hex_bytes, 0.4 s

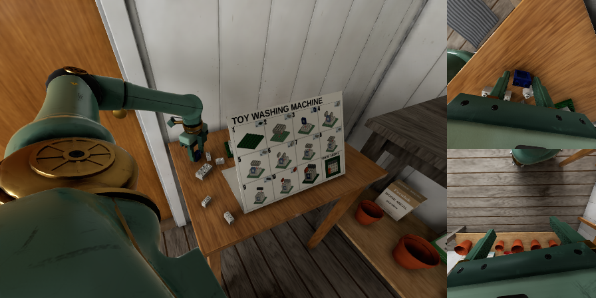R 400 331 -81, 0 100 0, -57 0 82, 110. L -105 506 534, 0 100 1, 51 -1 86, 46. Base. Head 55 42. Camera 1296, 0 67 74, 100 0 0

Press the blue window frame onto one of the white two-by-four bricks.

8008008008008008000008027F9821800800800FFF800800800800800
